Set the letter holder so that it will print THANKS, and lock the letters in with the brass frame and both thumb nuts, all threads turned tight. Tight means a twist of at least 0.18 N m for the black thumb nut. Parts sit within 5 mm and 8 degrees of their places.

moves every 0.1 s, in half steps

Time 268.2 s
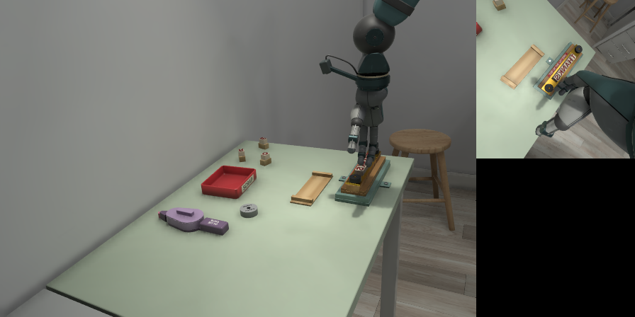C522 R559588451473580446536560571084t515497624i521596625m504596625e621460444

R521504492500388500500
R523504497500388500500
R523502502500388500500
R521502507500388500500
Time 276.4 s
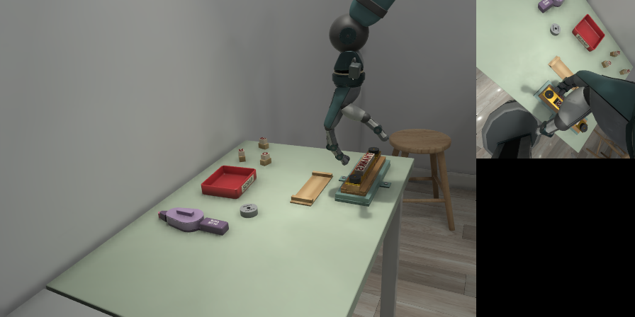C522 R563587459555580475427560533084t515497624i521596626m504596625e616464448

R516500541500422500500
R521500548500408500500
R522500549500402500500
R522502549500400500500
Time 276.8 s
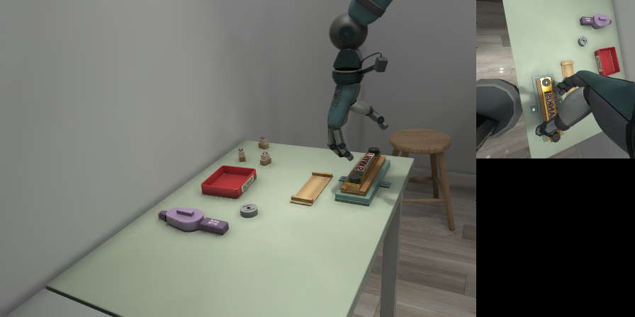C522 R567587471558580515422560481084t515497624i521596626m504596625e616465451

R521500550500400500500
R521500550500400500500
R522500549500400500500
R524502548499400499500
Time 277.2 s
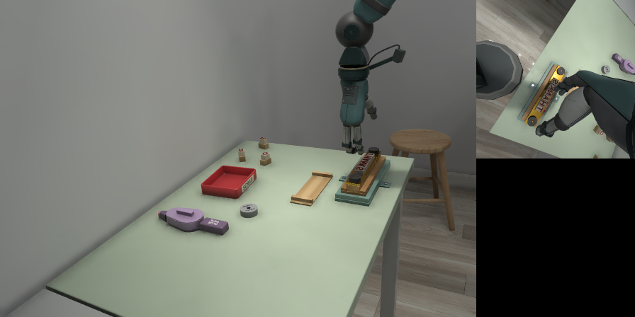C522 R571587482534580549454560435084t515497624i521596626m504596625e618464453

R522500546499402499500
R521500545500404500500
R524500542500404500500
R525500541500404500500
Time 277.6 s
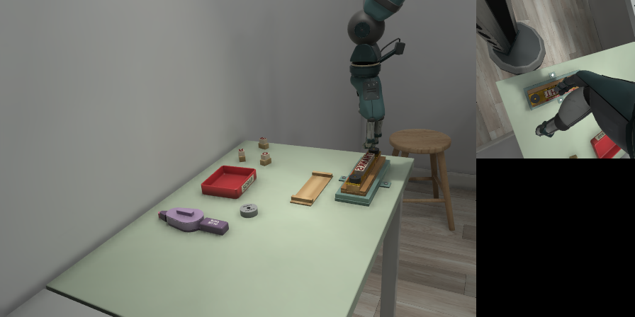C522 R574587492495580560507560420084t515497624i521596626m504596625e622462455

R523502539500406500500
R523506536500410500500
R523510531500420500500
R516512521500444500500
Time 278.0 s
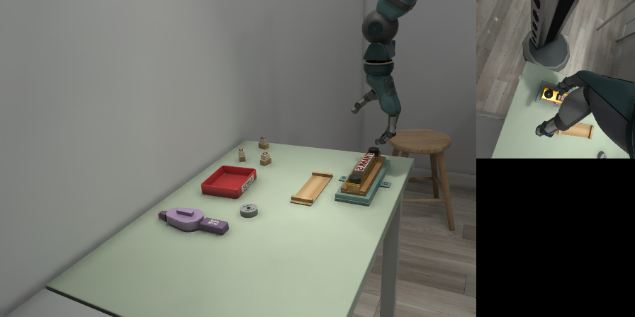C522 R578589499462580546551560438084t515497624i521596626m504596625e626461458

R509512511500468500500
R502508504500486500500
R501504501
hold
hold
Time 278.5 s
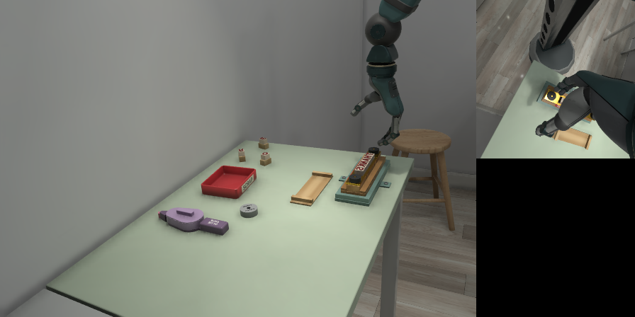C522 R578590499457580543556560444084t515497624i521596626m504596625e626461460

hold
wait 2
R483502514
R471506527500502500500
R475512523
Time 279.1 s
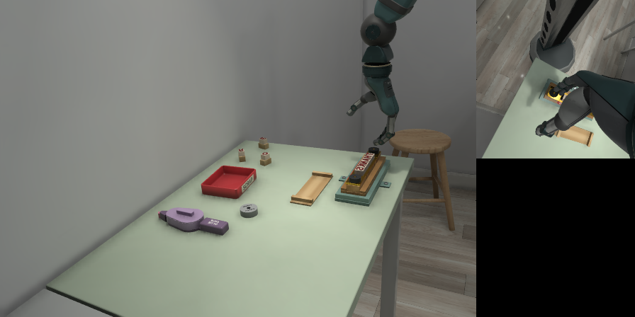C522 R575591502458580543556560443084t515497624i521596626m504596625e624463461

R490518510
R499516501
R500512500
R500510500
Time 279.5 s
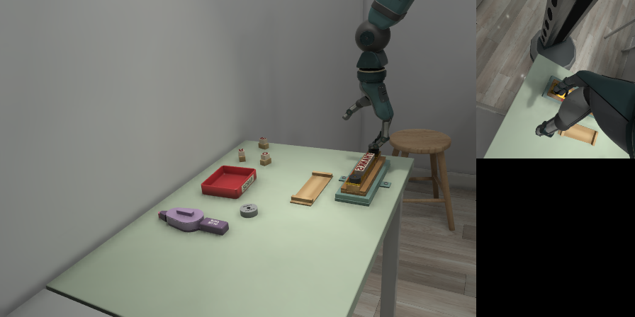C522 R574594503458580543556560443084t515497624i521596626m504596625e621465463

R500510500
R499514501
R497516503i500503499
R496520504
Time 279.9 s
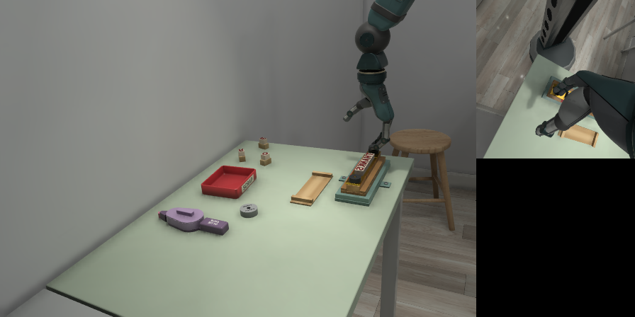C522 R574595503459581542556559442081t515497624i521592626m504594625e621466464

R494524506i501505499m500502500
R493524507i501507499
Ri501509499m500505500
R492522509i501511499m500507500
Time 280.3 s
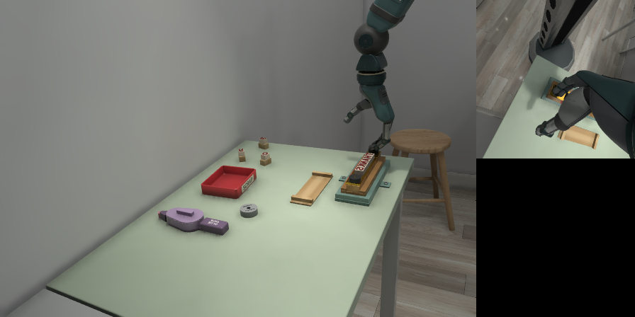C522 R574595503460582542557558442078t515497624i521589625m504591625e620466464

R493522510503504506500i501513499m500508500
R499522513504530504500i501514499m500509501
R507522515506558506500i501515499m500509501
R514524517506574506500i502516498m500509501
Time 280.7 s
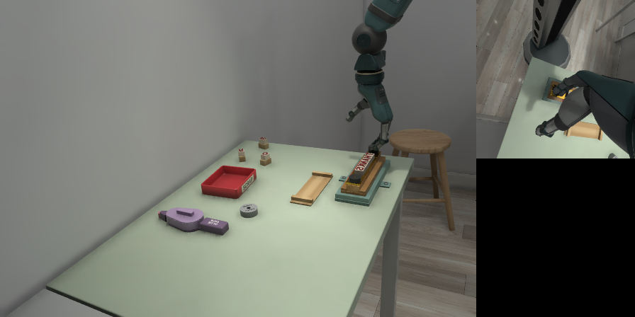C522 R576595504470582549544558432079t515497624i520589626m504593625e620467465

R519524515506578506500i502518497
R520524511504578504500i503520496m501510501
R523524508503578503500i503521495
R526526505503578503500i503523494m502509502
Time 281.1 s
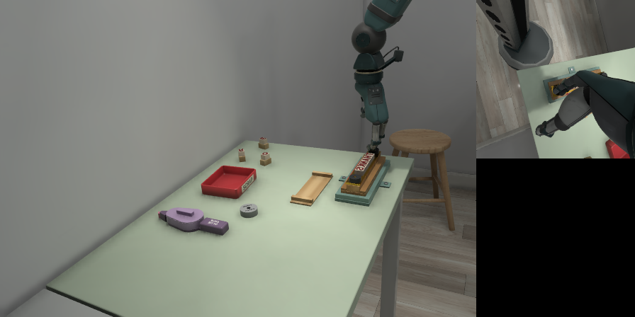C522 R580595505501580559502559420080t515497624i520589627m503596624e620467465

R527526501503578503500i503523494
R528528499501578501500i503523494
R528528497500578500500i503523493m503507503
R528528494500578500500i503524493
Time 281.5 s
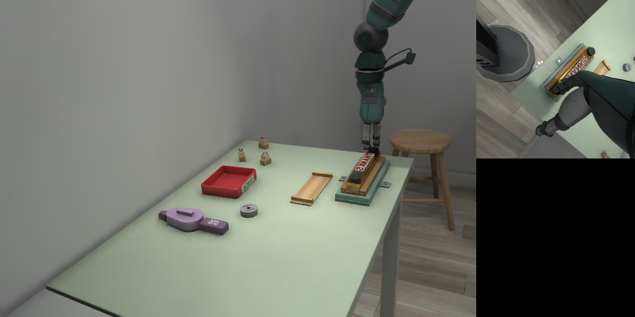C522 R585594504531580552459560432084t515497624i521593626m503599623e621466466

R528530491500578500500m504504504
R527532487499578499500i502522493m503502504
R524530484497578497500i501522493m502504503
R521530481496578496500
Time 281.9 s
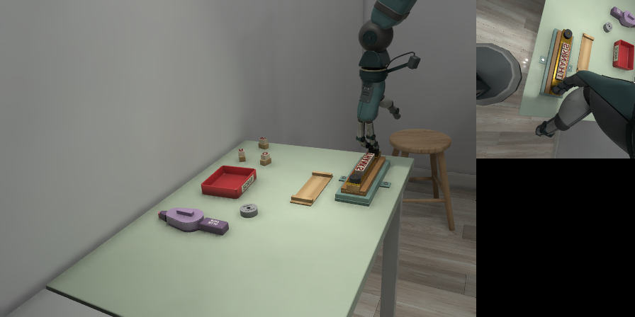C522 R588594500552581529427559465084t515497624i522594626m505598625e623465465

R521530478494576494500m501504503
R519530477494576494500i500523493m501503503
R515530476493576493500
R511530474493576493500i500522493m501503502
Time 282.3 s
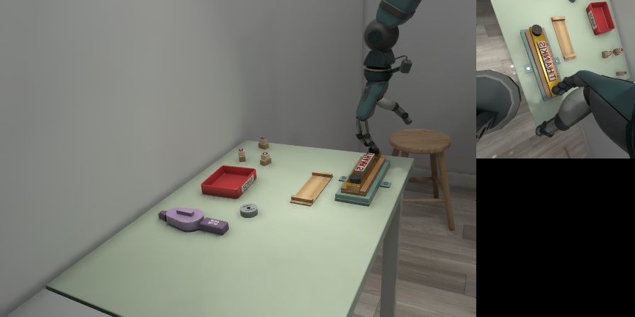C522 R589595495557582498418557507084t515497624i521596625m505596627e624464465

R508530474493576493500
R504530473491576492500i500522492m501504501
R501530473490576490500m501504501
R498530473490574490500
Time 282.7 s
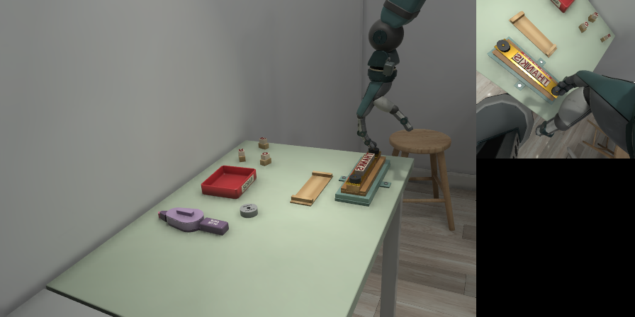C522 R587595491545584469432555548085t515497624i521597624m503597626e625464464

R497528475490568490500
R500528480490544490500i501520494m502504501
hold
Ri502519495
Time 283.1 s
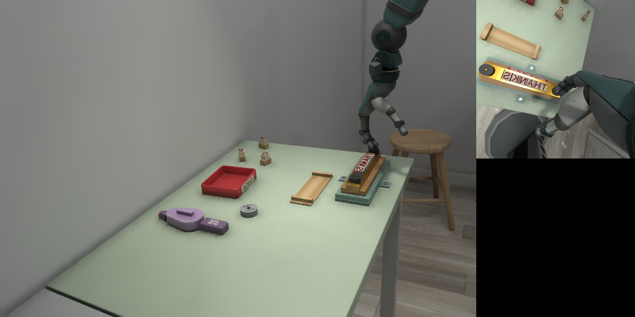C522 R585595489531584455449555567084t515497624i521598624m504596626e625463464

R507528487490500487500
Ri502518495m503504500
Rm503504500
R505528489i502517495
R505518489
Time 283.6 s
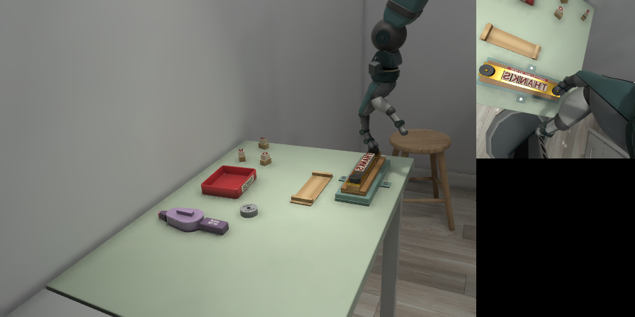C522 R585595489531583455450555567085t515497624i520598624m505596626e625463464

R504506493i503516496
R500486497i503514496
R493468504i503511497m500500499
R488466513496500496500i500498500m498497499
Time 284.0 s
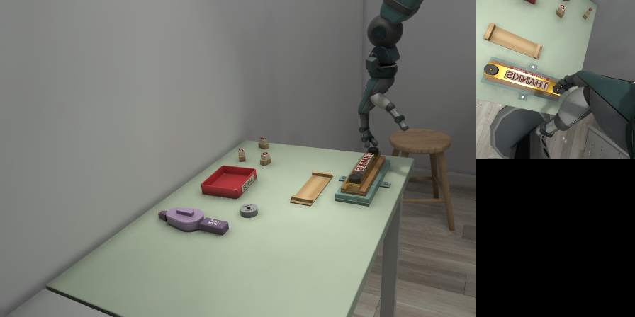C522 R585591488535581452452559565094t515497624i523612621m506600626e627462463

R486474520497502497500i498487504
R484486523499502499500i498485504m498497500
R483494520
R490500513i500495501
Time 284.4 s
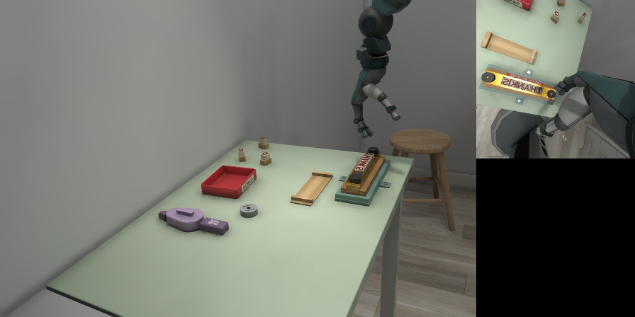C522 R582587492535580451453560565085t515498624i521598625m504596625e626463463

Ri500498500
R500502500
hold
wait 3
R503478497503498503500
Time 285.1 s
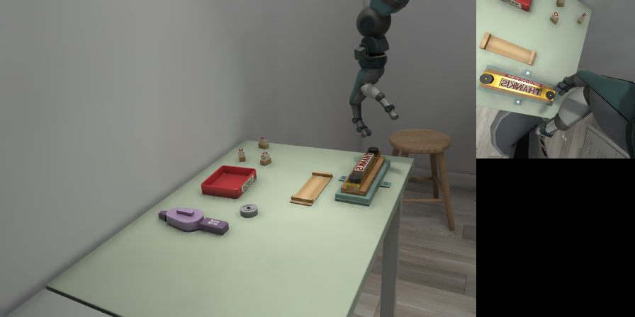C522 R581587493535580451453560565084t515497624i521596625m504596625e626463464

R510454493507494510500
R522444483517484519500
R535448475527476529500
R538460472535470533500
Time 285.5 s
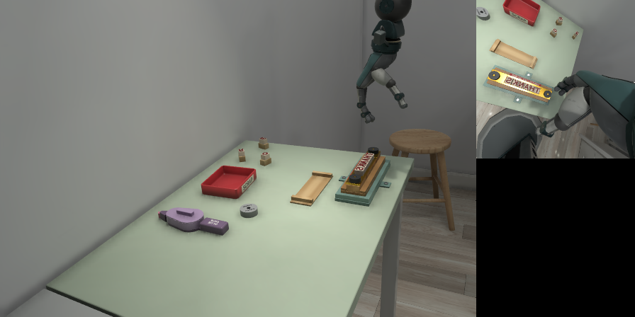C522 R585577491528589465439545566084t515497624i521596625m504596625e639455454

R536472474535470530500
R525486483524480521500
R513494490514490511500
R503498497506496506500
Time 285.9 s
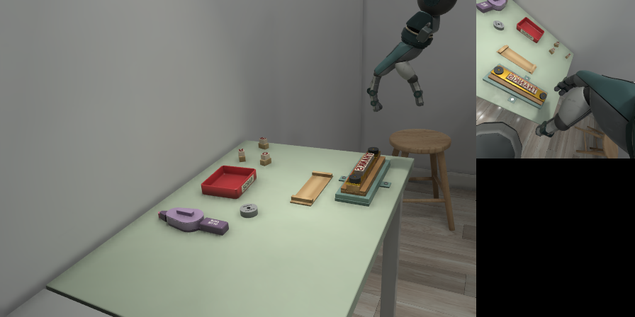C522 R590574488517598486424522562084t515497624i521596625m504596625e651451443

R501500499
hold
hold
hold
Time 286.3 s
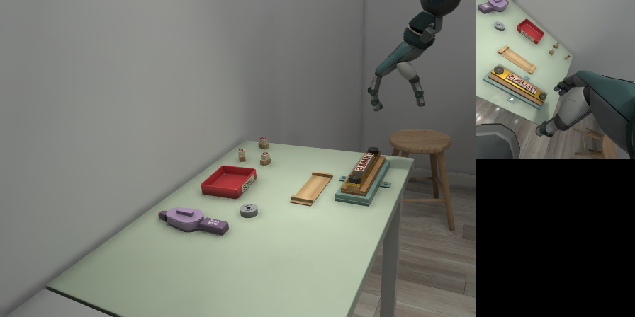C522 R590574487516598487424520561084t515497624i521596625m504596625e652450443

hold
hold
hold
hold
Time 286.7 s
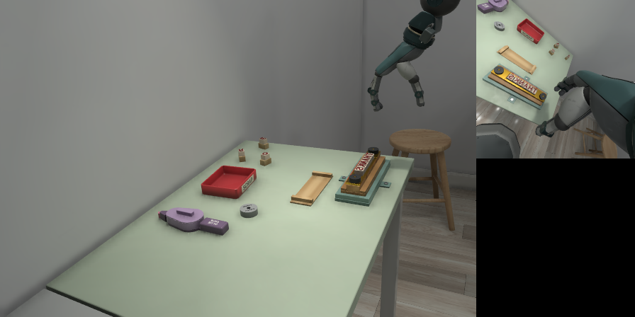C522 R590574487516598487424520561084t515497624i521596625m504596625e652450443

hold
hold
hold
hold
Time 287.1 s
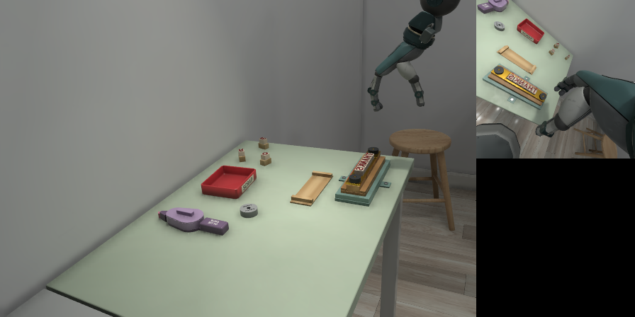C522 R590574487516598487424520561084t515497624i521596625m504596625e652450443

done
